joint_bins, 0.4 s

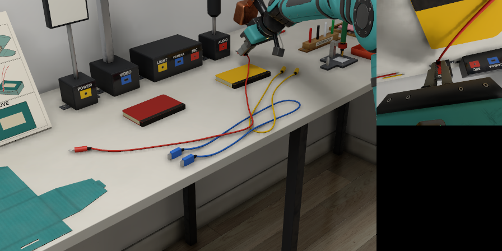R joints 28 22 87 36 38 -54, 927 -362 53, 69 5 -72, -6 100 0, 11. Camera -158 626 600, 72 -51 -48, -59 -80 -3

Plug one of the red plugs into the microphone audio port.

126 133 120 126 130 131 0
